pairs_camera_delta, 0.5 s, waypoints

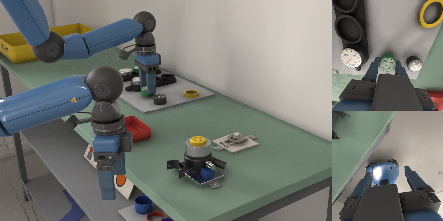R -114 155 1008, 4 93 38, -11 38 -92, 94. L -62 -79 1588, 4 92 38, 44 33 -84, 46. Base. Camera 564, -4 -92 -38

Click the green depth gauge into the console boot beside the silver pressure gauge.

R: position x=+0 y=+0 z=+0 rotation rx=+0.0 ry=+0.0 rz=-0.1 | L: position x=+3 y=-51 z=+13 rotation rx=+0.1 ry=+0.1 rz=-0.2 grip=-11 | base forward=+0 left=+0 turn_left=+0.0
